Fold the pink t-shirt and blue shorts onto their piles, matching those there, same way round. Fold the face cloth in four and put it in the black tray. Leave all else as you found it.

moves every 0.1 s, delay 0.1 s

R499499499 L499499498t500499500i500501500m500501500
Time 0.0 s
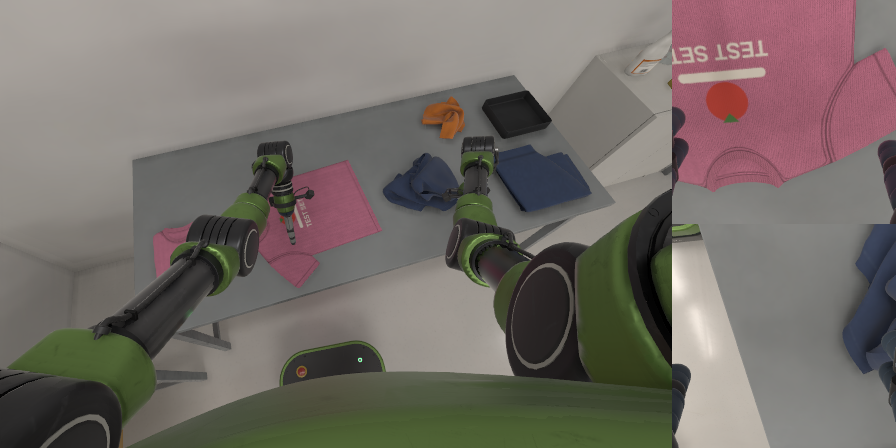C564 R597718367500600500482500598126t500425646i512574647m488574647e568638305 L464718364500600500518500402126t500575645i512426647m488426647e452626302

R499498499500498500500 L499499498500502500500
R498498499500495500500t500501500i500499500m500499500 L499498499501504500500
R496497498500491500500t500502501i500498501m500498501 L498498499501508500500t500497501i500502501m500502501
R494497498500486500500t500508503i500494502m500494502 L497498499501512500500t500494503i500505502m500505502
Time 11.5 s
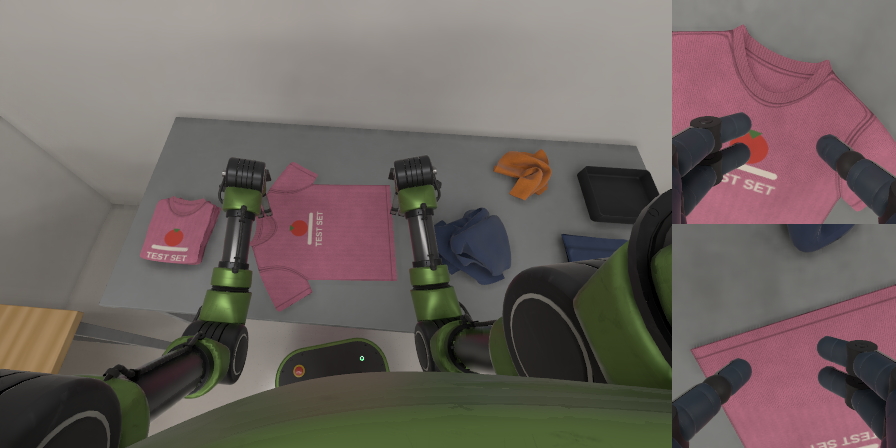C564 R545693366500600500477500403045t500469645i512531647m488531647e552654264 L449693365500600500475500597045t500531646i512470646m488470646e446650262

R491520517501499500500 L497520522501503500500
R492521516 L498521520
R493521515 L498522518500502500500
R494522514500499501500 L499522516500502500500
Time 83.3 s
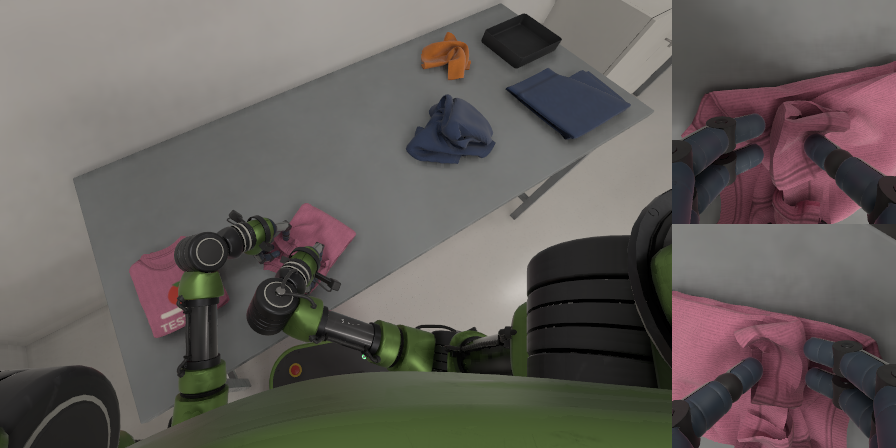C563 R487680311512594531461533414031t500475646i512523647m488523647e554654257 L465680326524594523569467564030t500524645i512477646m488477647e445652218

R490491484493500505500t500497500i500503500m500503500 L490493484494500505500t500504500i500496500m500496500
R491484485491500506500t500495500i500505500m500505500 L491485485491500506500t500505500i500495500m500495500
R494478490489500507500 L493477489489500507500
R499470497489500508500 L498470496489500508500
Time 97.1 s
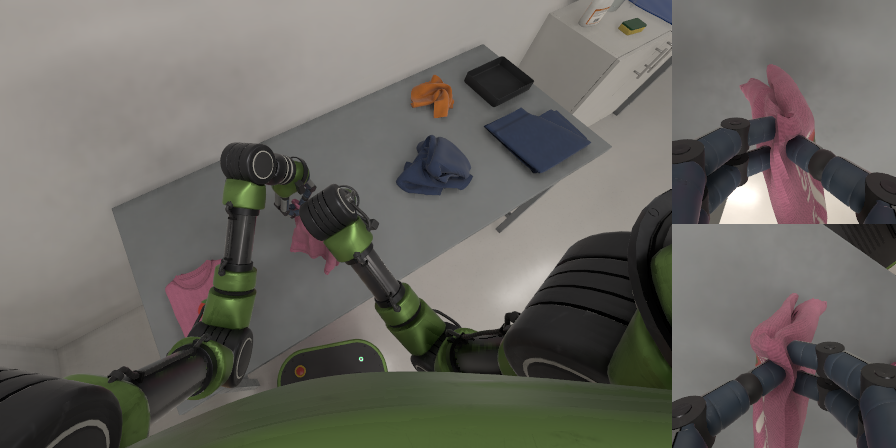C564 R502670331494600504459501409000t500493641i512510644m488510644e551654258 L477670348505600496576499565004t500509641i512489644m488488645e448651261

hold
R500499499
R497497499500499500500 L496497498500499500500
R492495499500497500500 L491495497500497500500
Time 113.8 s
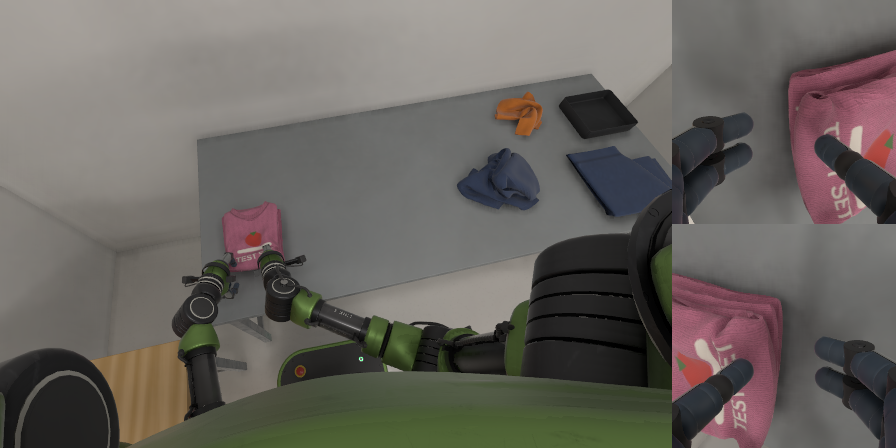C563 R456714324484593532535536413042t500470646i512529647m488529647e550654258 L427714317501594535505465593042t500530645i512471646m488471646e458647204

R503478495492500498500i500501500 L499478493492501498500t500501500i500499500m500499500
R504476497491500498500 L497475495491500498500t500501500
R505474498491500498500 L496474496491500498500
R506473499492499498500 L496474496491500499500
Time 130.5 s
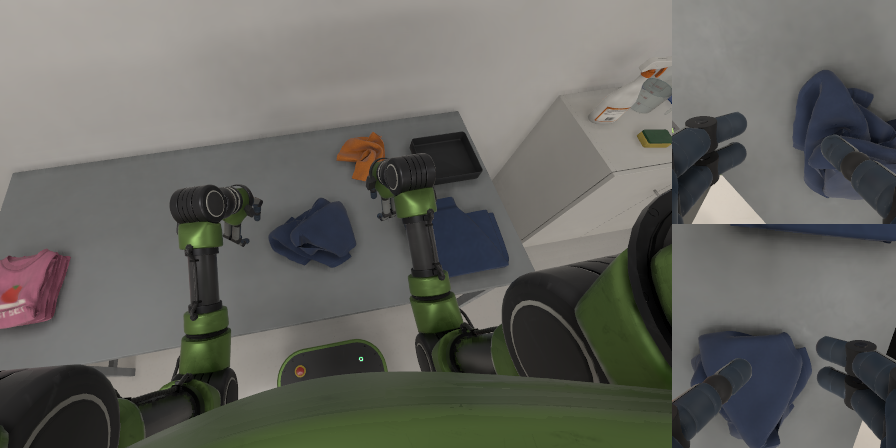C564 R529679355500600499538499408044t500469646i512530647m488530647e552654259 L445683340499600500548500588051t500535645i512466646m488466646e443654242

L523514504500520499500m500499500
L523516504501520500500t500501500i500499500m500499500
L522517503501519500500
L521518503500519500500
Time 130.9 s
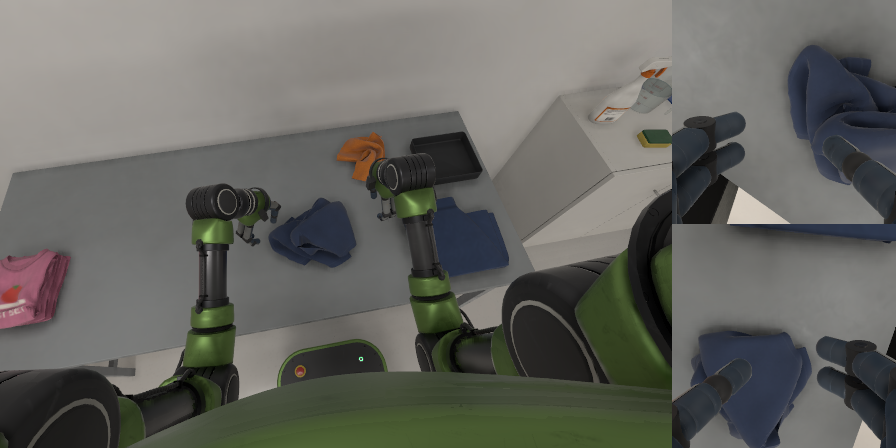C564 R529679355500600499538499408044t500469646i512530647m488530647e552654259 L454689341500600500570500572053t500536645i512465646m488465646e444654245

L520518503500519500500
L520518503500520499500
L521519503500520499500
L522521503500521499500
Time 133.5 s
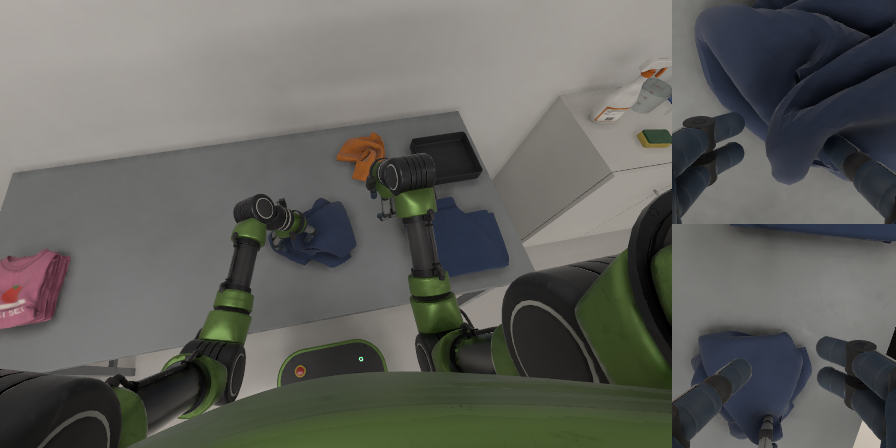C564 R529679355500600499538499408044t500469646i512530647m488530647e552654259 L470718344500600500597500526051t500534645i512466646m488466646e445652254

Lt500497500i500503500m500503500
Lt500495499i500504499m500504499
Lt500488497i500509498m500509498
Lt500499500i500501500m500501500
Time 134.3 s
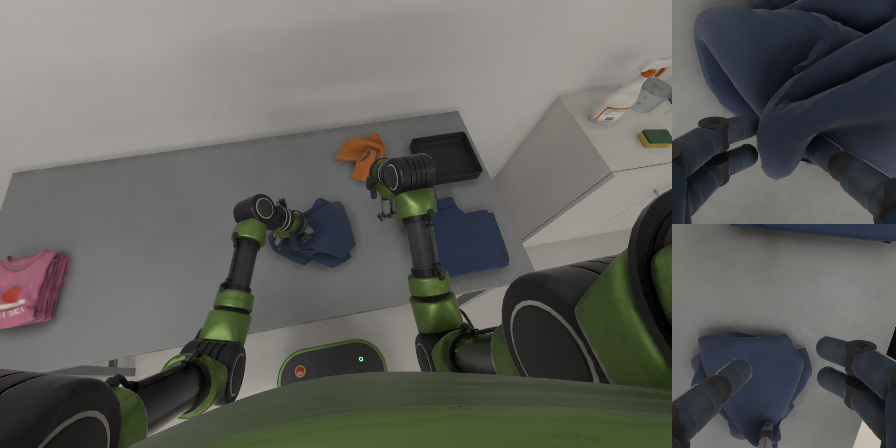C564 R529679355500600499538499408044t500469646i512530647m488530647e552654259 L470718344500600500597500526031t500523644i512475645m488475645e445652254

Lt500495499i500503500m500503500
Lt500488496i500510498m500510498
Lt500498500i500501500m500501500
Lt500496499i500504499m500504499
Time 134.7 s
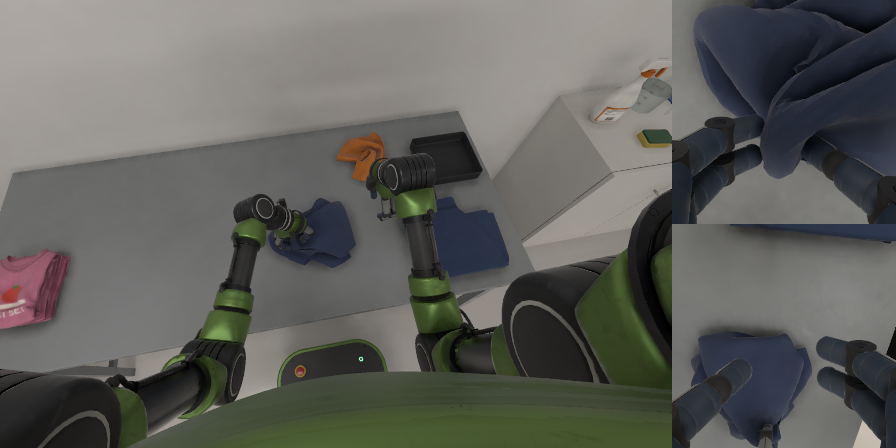C564 R529679355500600499538499408044t500469646i512530647m488530647e552654259 L470718344500600500597500526020t500517643i512481645m488481645e445652254

Lt500494499i500505499m500505499
hold
Lt500492498i500507499m500507499
Lt500486494i500512496m500512496
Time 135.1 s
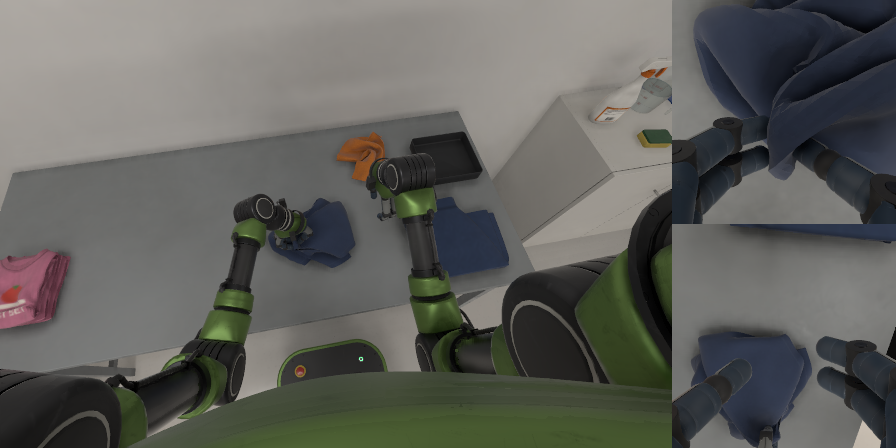C564 R529679355500600499538499408044t500469646i512530647m488530647e552654259 L470718344500600500597500526011t500513642i512485644m488485644e445652254

Lt500485493i500513496m500513496
Lt500484492i500513495m500514495
Lt500484492i500512495
Lt500483491i500513494m500515494
hold
Lt500482491i500514495
hold
Li500514494
Lt500481490i500515493m500516493
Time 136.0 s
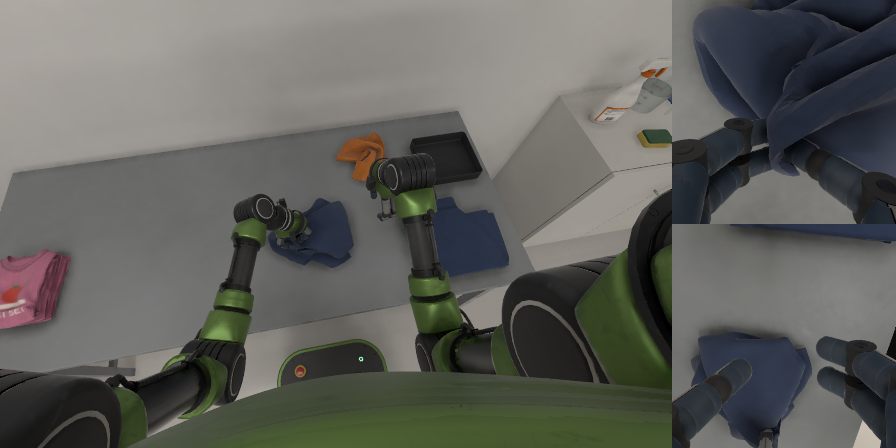C564 R529679355500600499538499408044t500469646i512530647m488530647e552654259 L470718344500600500597500526000t500507642i512491644m488490645e445652254

hold
hold
Lm500517493
hold
Lt500481489
Li500516493
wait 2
L500494500500499500500m500517492
L499488501501498500500
L499479502502497500500
L499472504502496500500
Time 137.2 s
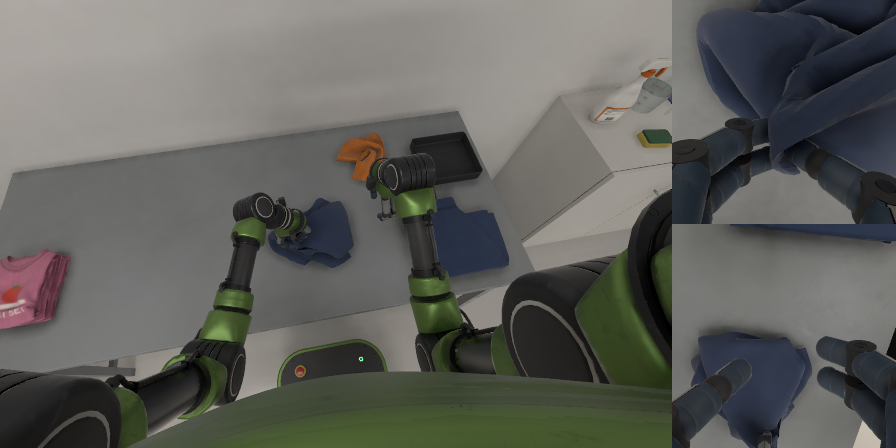C564 R529679355500600499538499408044t500469646i512530647m488530647e552654259 L470714345500600501596500528000t500507642i512491644m488490645e445652253

L499465505502495501500
L498461506503494501500
L498459507503493501500
L498459507503493500500
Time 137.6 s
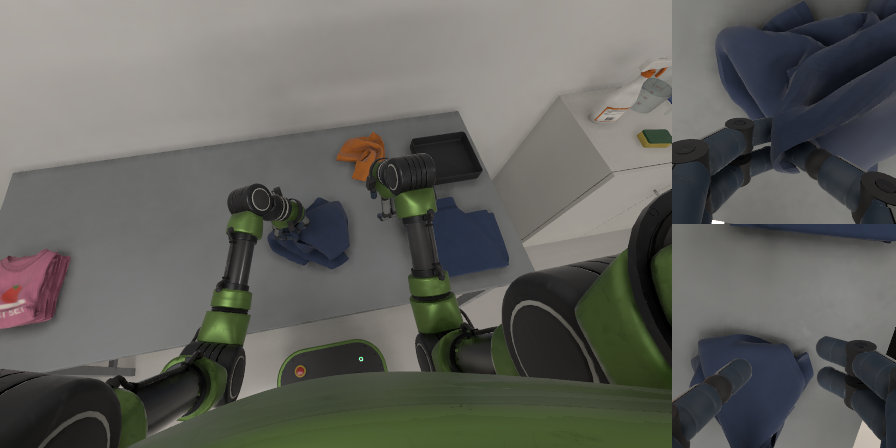C564 R529679355500600499538499408044t500469646i512530647m488530647e552654259 L469703347499600504594500533000t500507642i512491644m488490645e445652253

L498458508503493500500
L498458508504493500500
L498458508504493500500t500480489
L498459508504493500500
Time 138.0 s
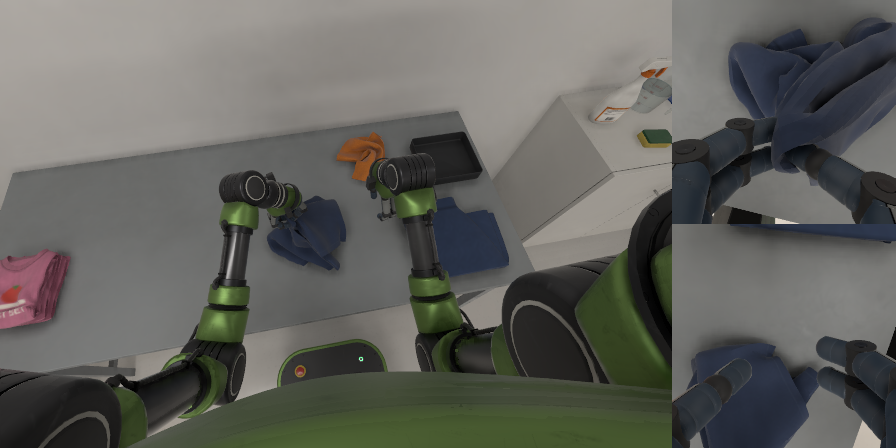C564 R529679355500600499538499408044t500469646i512530647m488530647e552654259 L469689350498600508591498541000t500507642i512491644m488490645e445652254

L498459509504493500500
L497459509504492500500
L497459510504492500500
L496459510504491499500
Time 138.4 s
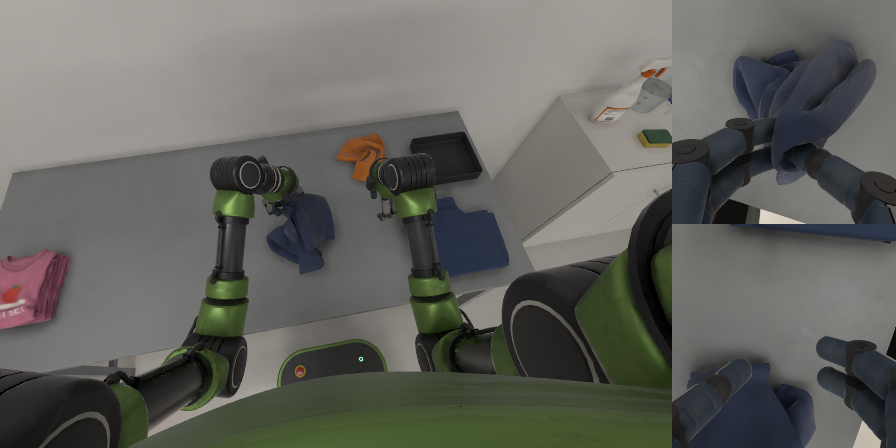C564 R529679355500600499538499408044t500469646i512530647m488530647e552654259 L468676353498599512587496549000t500507642i512491644m488490645e446652257

L496459510504491499500
L495459510504491499500
L495458510504492500500
L496459510504492500500
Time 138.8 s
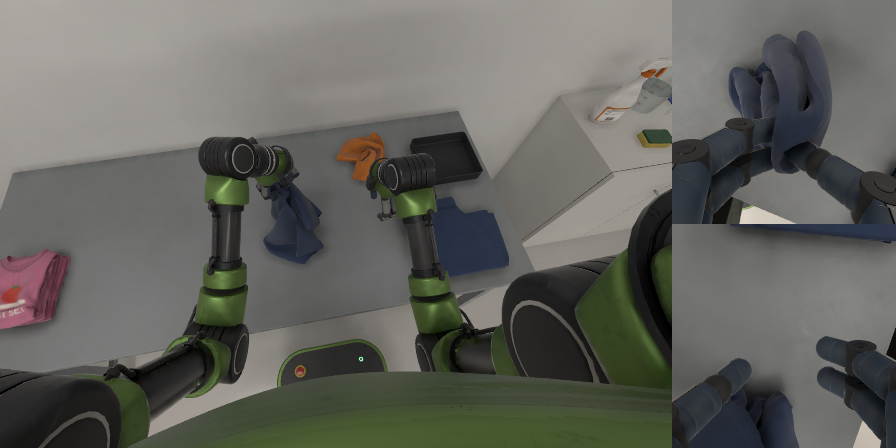C564 R529679355500600499538499408044t500469646i512530647m488530647e552654259 L466660358497599517581492559000t500507642i512491644m488490645e446650264

L496458510505492500500
L496459510505492499500
L495459510505492499500
L495459510505493499500
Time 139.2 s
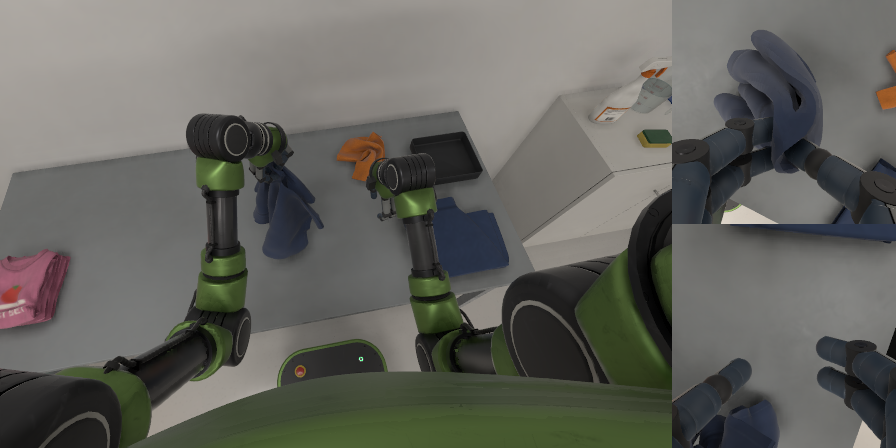C564 R529679354500600499538499408044t500469646i512530647m488530647e552654259 L465646362496598522575488565000t500507642i512491645m488490645e447648271

L495459510505493499500
L496459510505494500500
L496458510505494500500
L496458510505494500500i500516492
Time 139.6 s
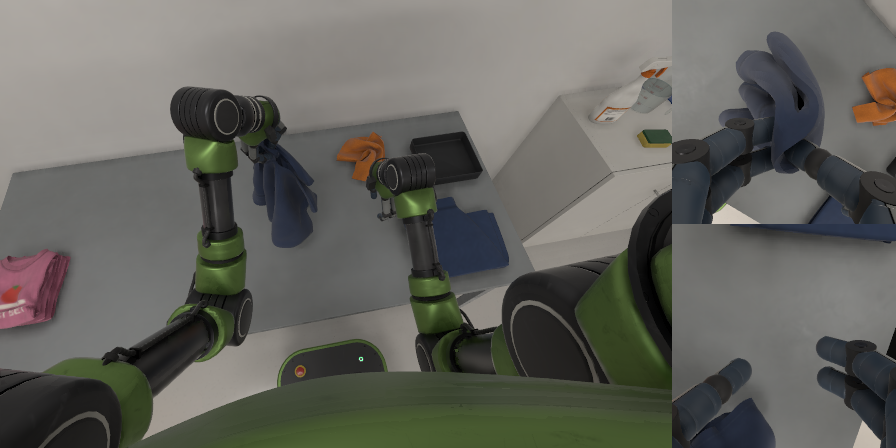C564 R529679354500600499538499408044t500469646i512530647m488530647e552654259 L463634365495596526570484570000t500507642i512491645m488490645e448645277

L496459510505495499500
L495459510505495499500
L495459509506495499500
L495459509506495499500
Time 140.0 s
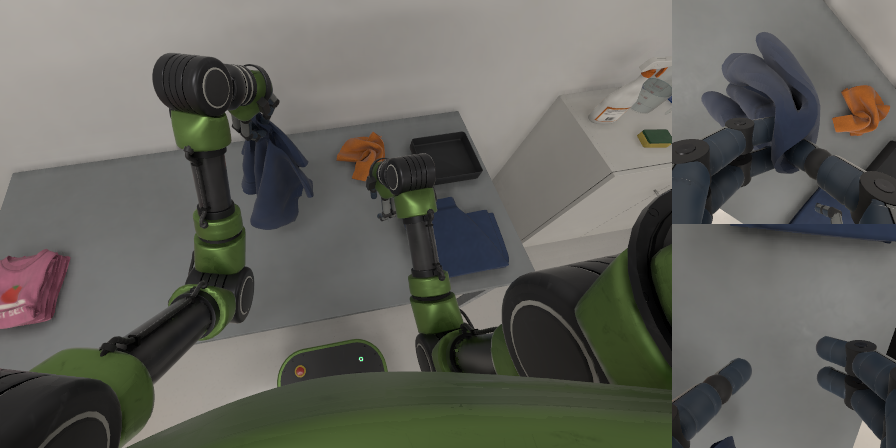C564 R529679354500600499538499408044t500469646i512530647m488530647e552654259 L462620369494595531565480573000t500507642i512491645m488490645e448640286

L495459509506495499500
L495459510506496500500
L496461509505496500500
L496465508505497500500
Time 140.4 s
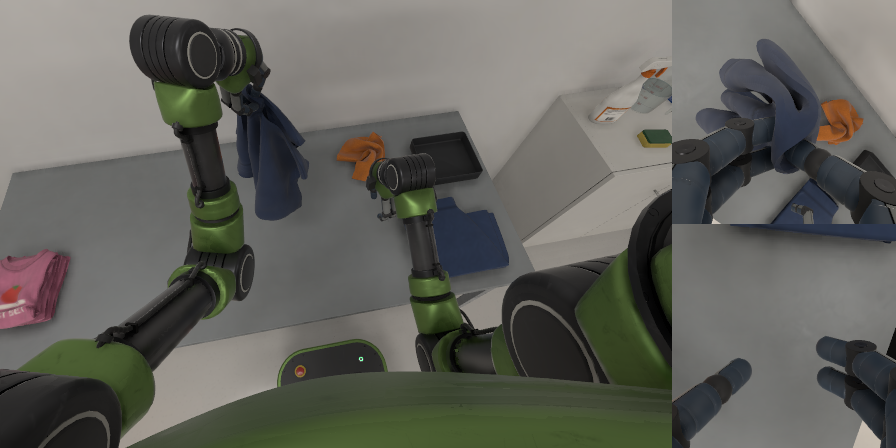C564 R529679354500600499538499408044t500469646i512530647m488530647e552654259 L460607373493592538561474575000t500507642i512491645m488490645e449634294

L497472506504497500500
L497478504
L499486502502499500500
hold
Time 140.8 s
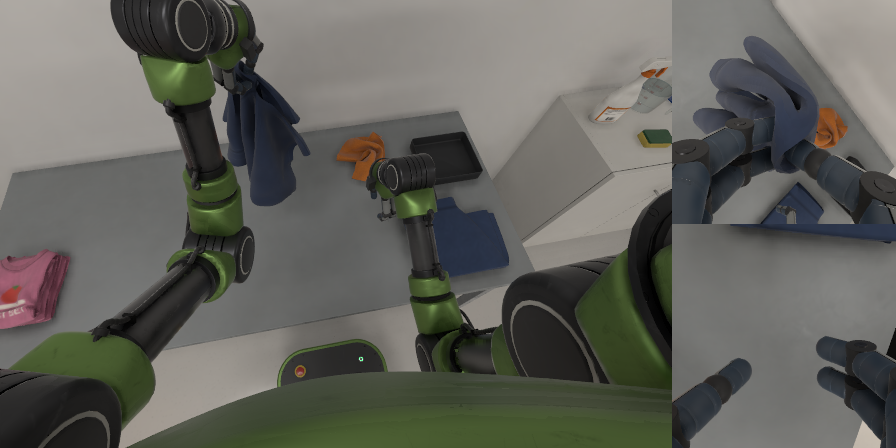C564 R529679354500600499538499408044t500469646i512530647m488530647e552654259 L459597376492591541559471576000t500507642i512491645m488490645e450628301

hold
hold
hold
hold
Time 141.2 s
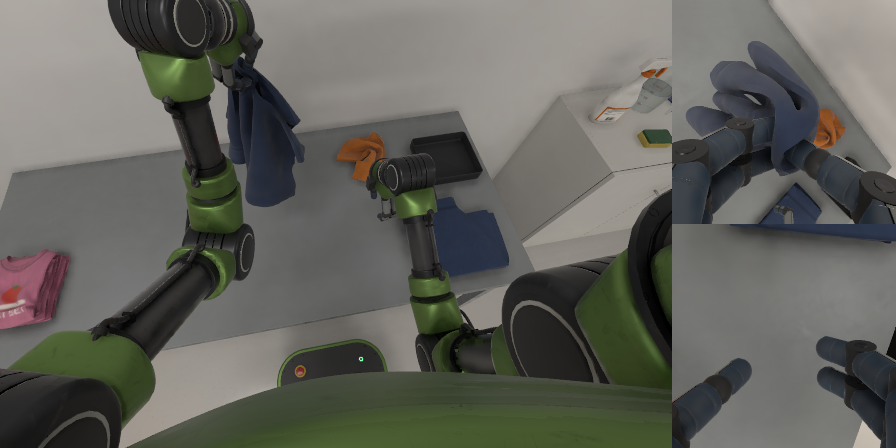C564 R529679354500600499538499408044t500469646i512530647m488530647e552654259 L459597376492591541559471576000t500507642i512491645m488490645e450628301

hold
hold
hold
hold
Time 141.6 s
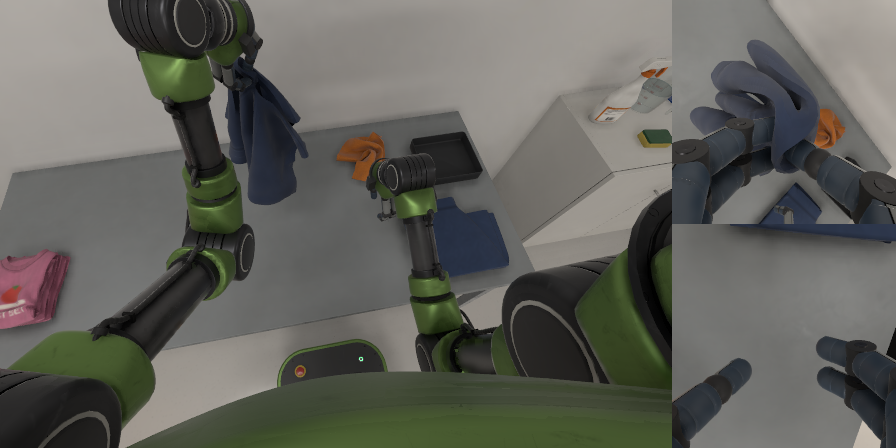C564 R529679354500600499538499408044t500469646i512530647m488530647e552654259 L459597376492591541559471576000t500507642i512491645m488490645e450628301

hold
hold
hold
hold
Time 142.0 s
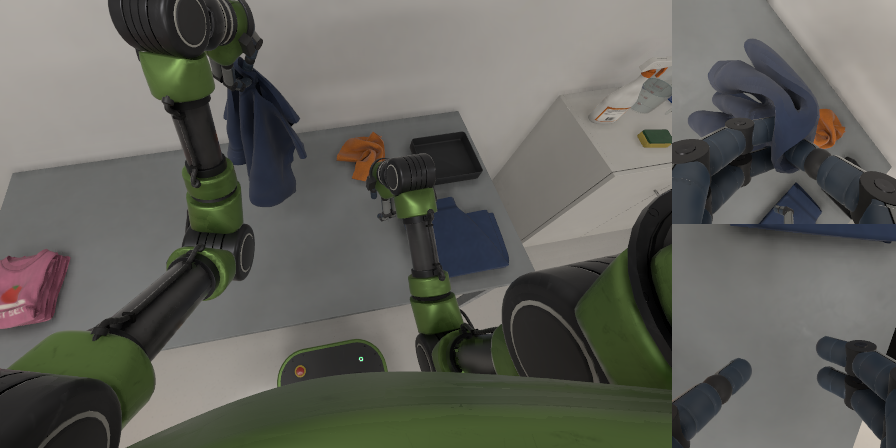C564 R529679354500600499538499408044t500469646i512530647m488530647e552654259 L459597376492591541559471576000t500507642i512491645m488490645e450628301

hold
hold
hold
hold
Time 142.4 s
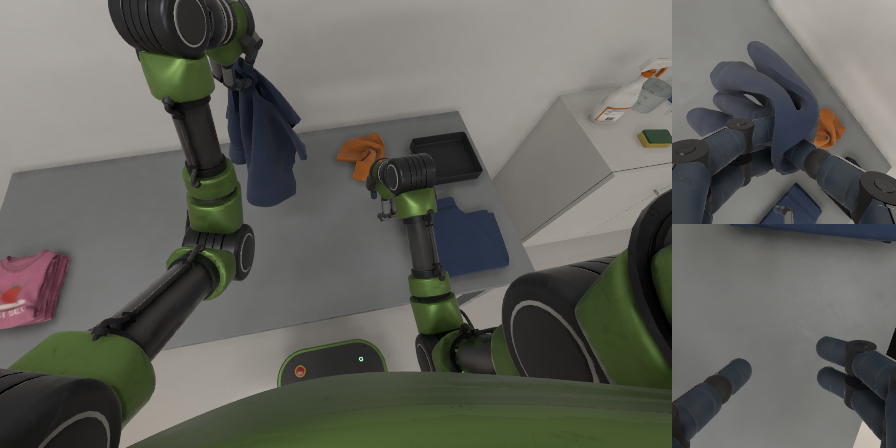C564 R529679354500600499538499408044t500469646i512530647m488530647e552654259 L459597376492591541559471576000t500507642i512491645m488490645e450628301

hold
hold
hold
hold
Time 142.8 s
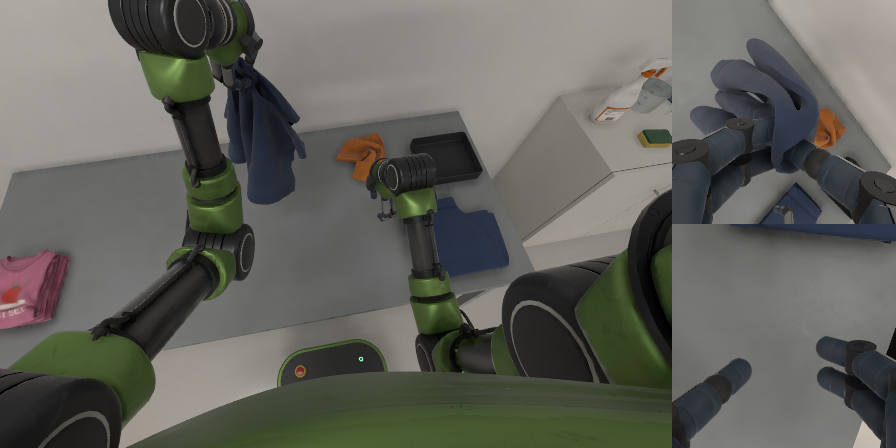C564 R529679354500600499538499408044t500469646i512530647m488530647e552654259 L459597376492591541559471576000t500507642i512491645m488490645e450628301

hold
hold
hold
hold
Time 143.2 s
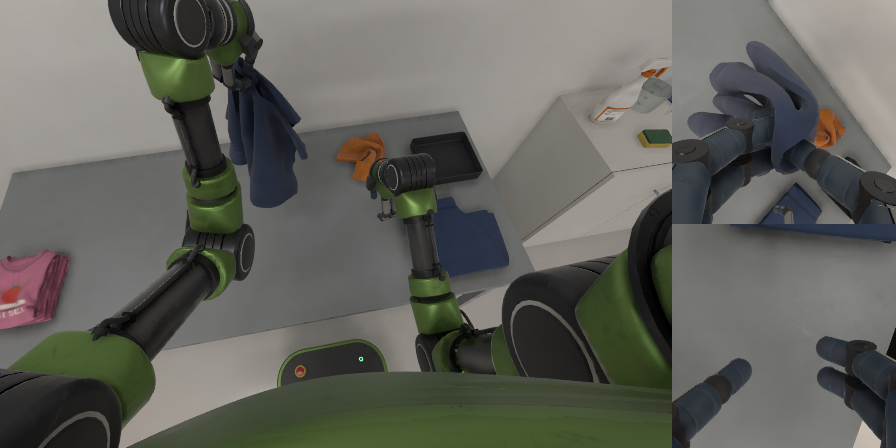C564 R529679354500600499538499408044t500469646i512530647m488530647e552654259 L459597376492591541559471576000t500507642i512491645m488490645e450628301

hold
hold
hold
hold
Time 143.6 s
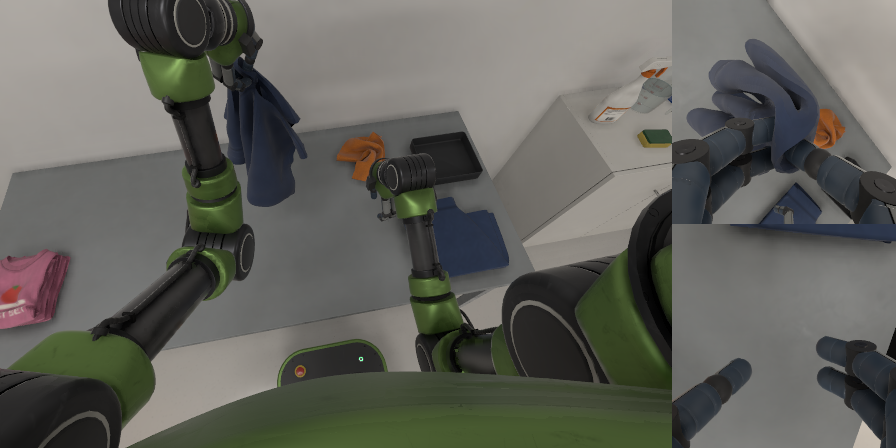C564 R529679354500600499538499408044t500469646i512530647m488530647e552654259 L459597376492591541559471576000t500507642i512491645m488490645e450628301

hold
hold
hold
hold
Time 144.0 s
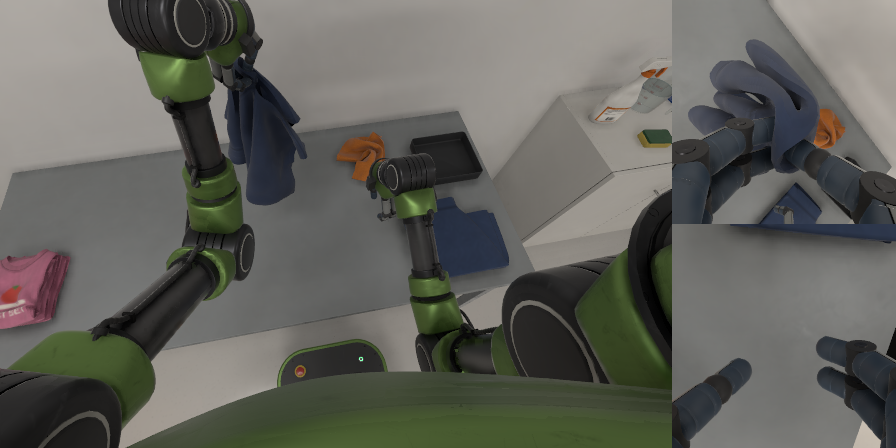C564 R529679354500600499538499408044t500469646i512530647m488530647e552654259 L459597376492591541559471576000t500507642i512491645m488490645e450628301

hold
hold
hold
hold
hold
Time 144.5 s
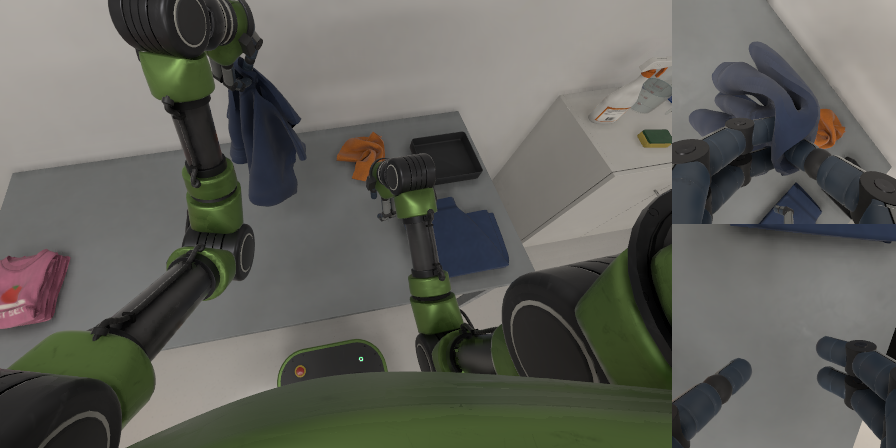C564 R529679354500600499538499408044t500469646i512530647m488530647e552654259 L459597376492591541559471576000t500507642i512491645m488490645e450628301

hold
hold
hold
hold
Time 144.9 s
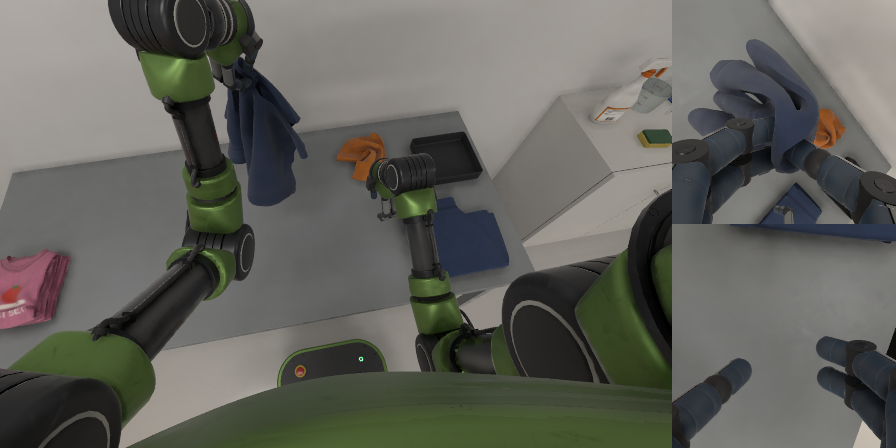C564 R529679354500600499538499408044t500469646i512530647m488530647e552654259 L459597376492591541559471576000t500507642i512491645m488490645e450628301

hold
hold
hold
hold
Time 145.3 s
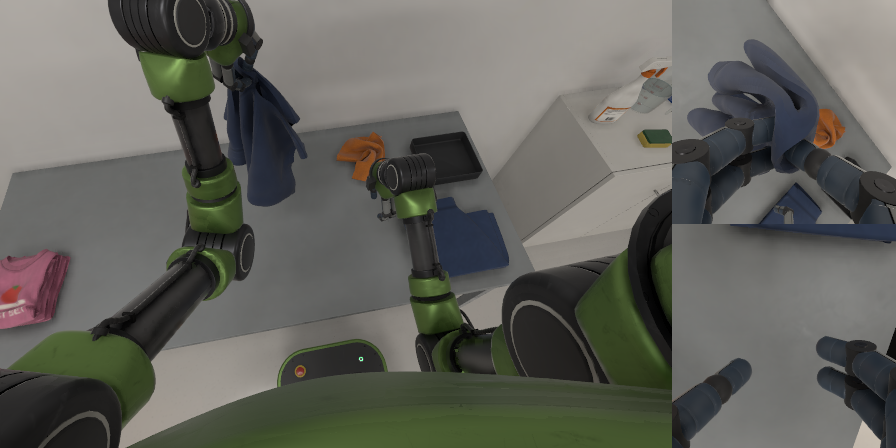C564 R529679354500600499538499408044t500469646i512530647m488530647e552654259 L459597376492591541559471576000t500507642i512491645m488490645e450628301

hold
hold
hold
hold
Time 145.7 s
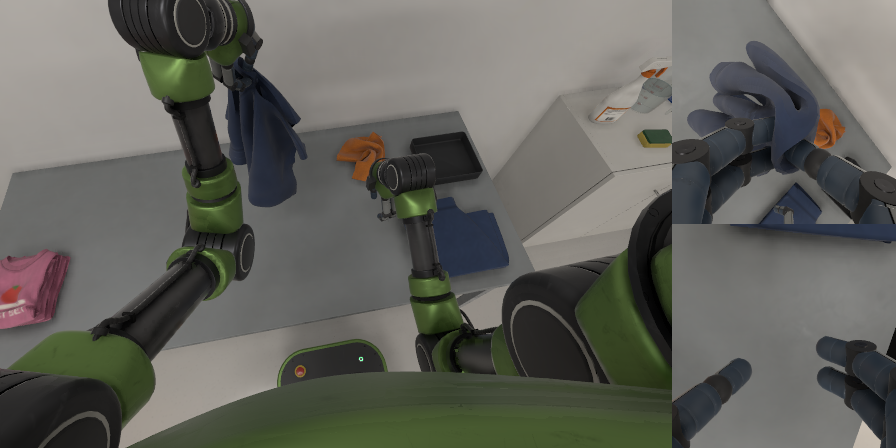C564 R529679354500600499538499408044t500469646i512530647m488530647e552654259 L459597376492591541559471576000t500507642i512491645m488490645e450628301

hold
hold
hold
hold
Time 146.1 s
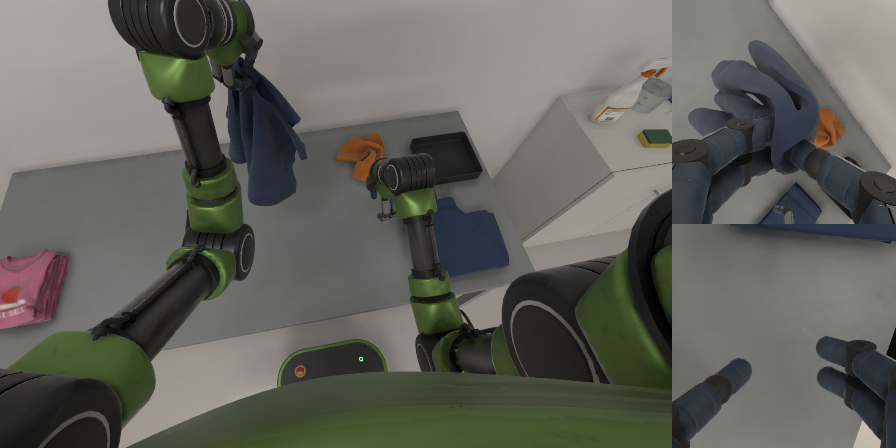C564 R529679354500600499538499408044t500469646i512530647m488530647e552654259 L459597376492591541559471576000t500507642i512491645m488490645e450628301

hold
hold
hold
hold
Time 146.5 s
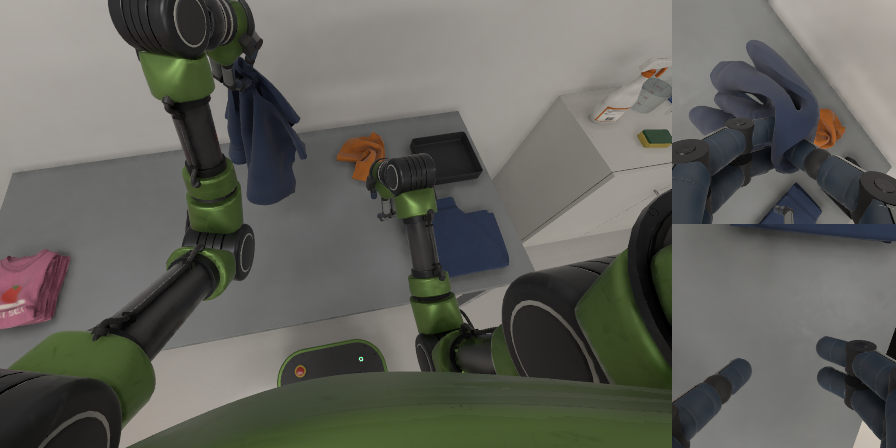C564 R529679354500600499538499408044t500469646i512530647m488530647e552654259 L459597376492591541559471576000t500507642i512491645m488490645e450628301

hold
hold
hold
hold
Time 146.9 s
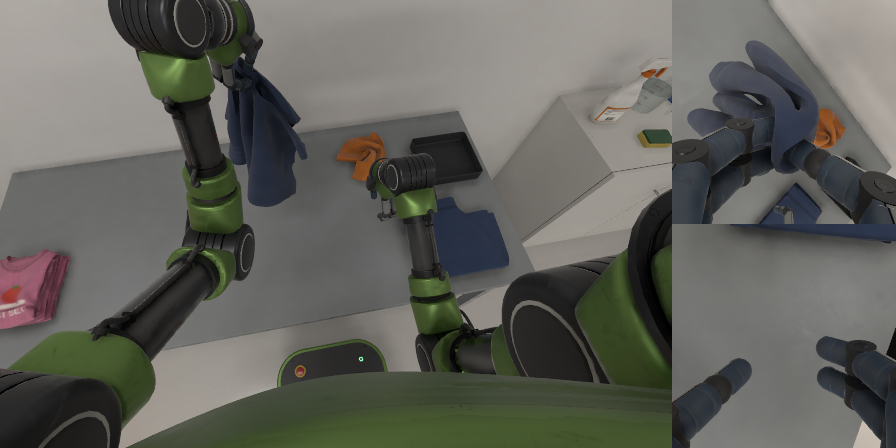C564 R529679354500600499538499408044t500469646i512530647m488530647e552654259 L459597376492591541559471576000t500507642i512491645m488490645e450628301

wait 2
L499499498502501500500
L499500498504503501500
L499501499506506502500
L499501499507508503500
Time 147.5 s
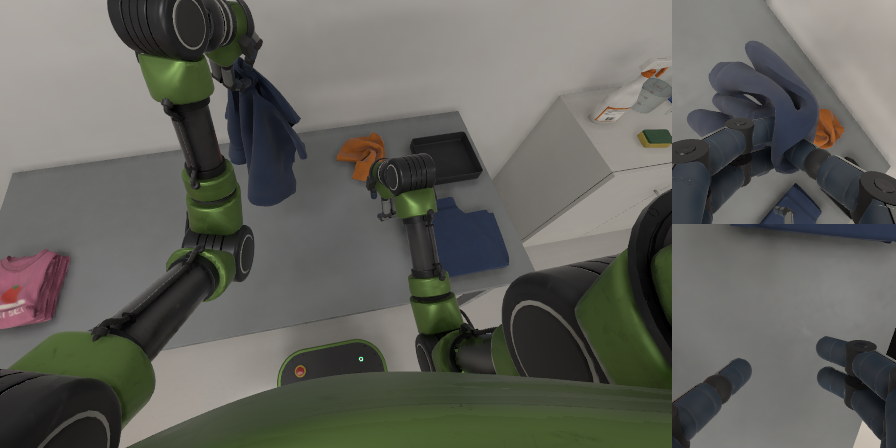C564 R529679354500600499538499408044t500469646i512530647m488530647e552654259 L459597376492590543559470574000t500507642i512491645m488490645e449629300

L498503499508510504500
L498503499510511505500
L498503499510512506500
L498503499510512507500
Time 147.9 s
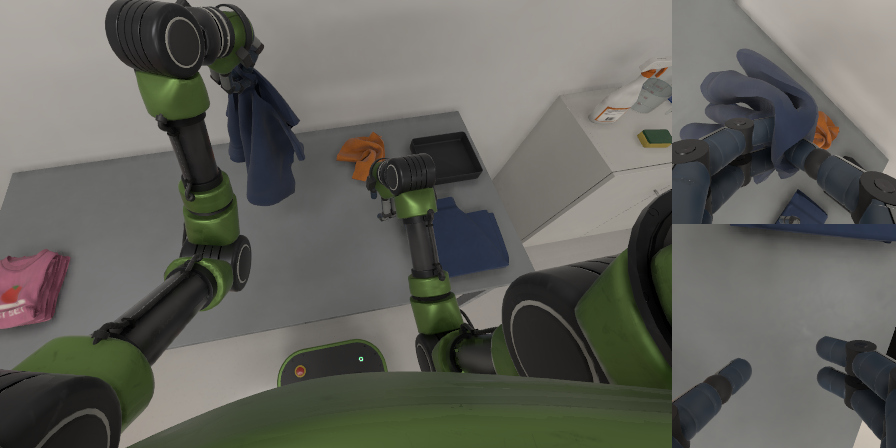C564 R529679354500600499538499408044t500469646i512530647m488530647e552654259 L459598377494585552569466564000t500507642i512491645m488490645e448632296

L498503500510512508500
L498504500509511508500
L498504500509511508500
L498504500509511508500
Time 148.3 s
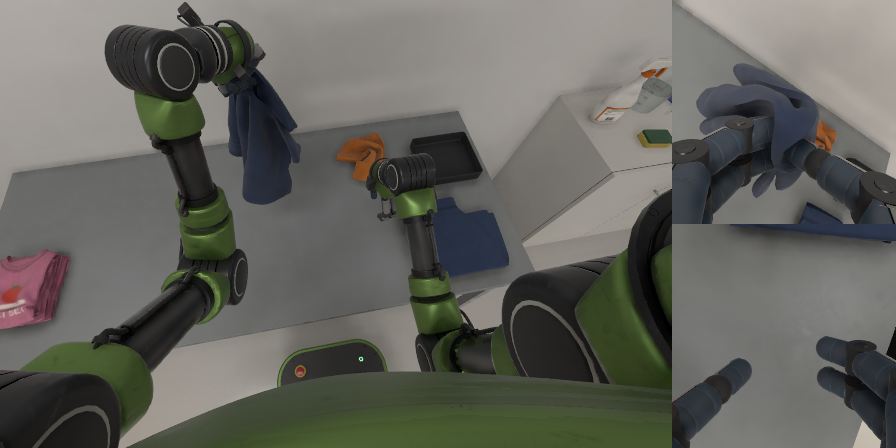C564 R529679354500600499538499408044t500469646i512530647m488530647e552654259 L458599378494578562580466550000t500507642i512491645m488491645e446636291

L498504500508512509500
L498504500508512510500
L498504500507511510500
L498504500507511510500
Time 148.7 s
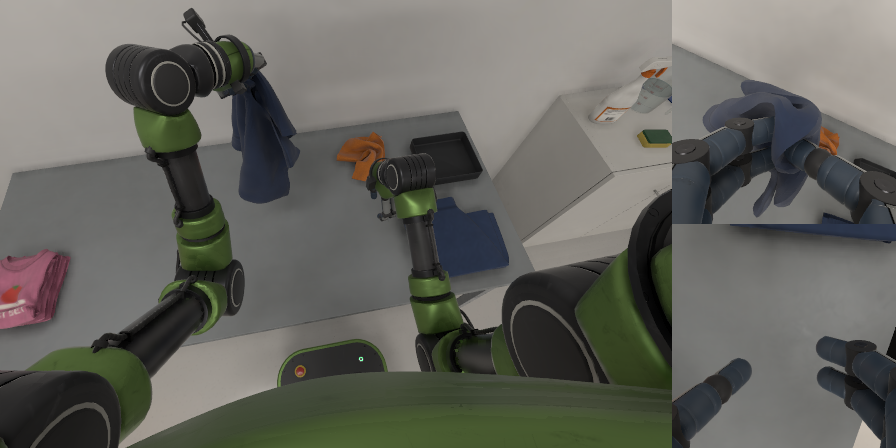C564 R529679354500600499538499408044t500469646i512530647m488530647e552654259 L457601378495571570589471535000t500507642i512491645m488491644e444639287

L498503500507511511500
L498504500507511511500
L498504500507511512500
L498504500507510512500
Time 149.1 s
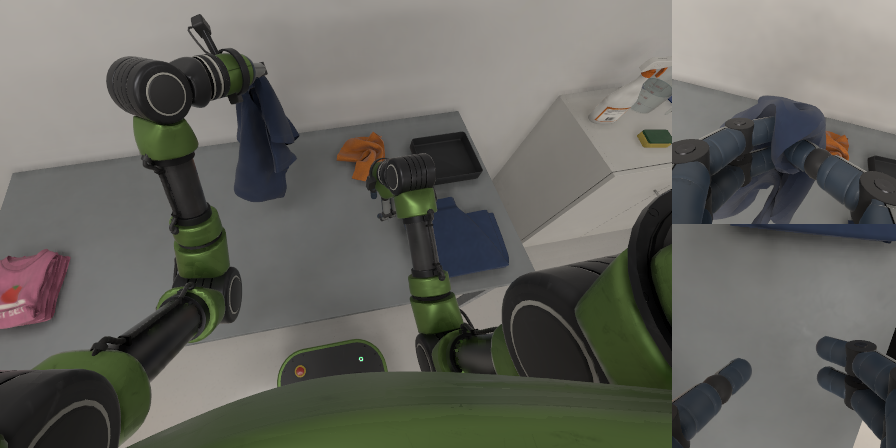C564 R529679354500600499538499408044t500469646i512530647m488530647e552654259 L457603379496565576596481521000t500507642i512491645m488491644e443641284

L498504500506510512500
L498504500506510512500
L498504501506509512500
L499504501506509512500
